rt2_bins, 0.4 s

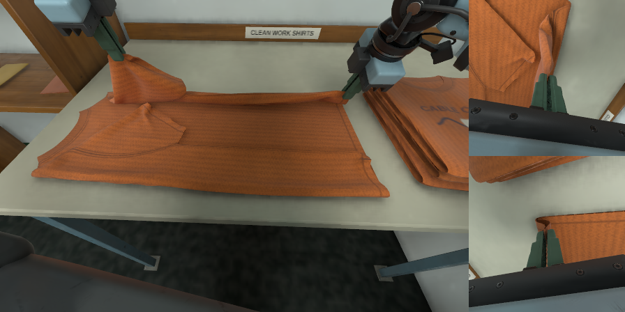R 685 -175 879, 34 5 -94, -93 -16 -34, 5. L 576 325 973, 30 5 -95, 94 15 30, 3. Base. Head 12 52. Camera 237 15 1136, 61 12 -78, 20 -98 0

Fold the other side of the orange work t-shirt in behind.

0 119 127 120 131 109 128 241 98 124 103 130 116 128 242 128 128 128 128 128
